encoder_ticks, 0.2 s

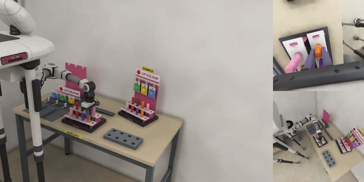R joints -32 86 98 131 98 86 -10, 533 -199 89, -1 0 -100, -100 0 1, 20. Torso joints 673. Base. Camera -721 -1113 948, 84 38 -39, 44 -89 8
1685,3029,3166,3544,3161,3031,1933,20,673,0,0,2048

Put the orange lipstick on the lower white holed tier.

1685,3025,3177,3542,3171,3026,1934,0,673,0,0,2048
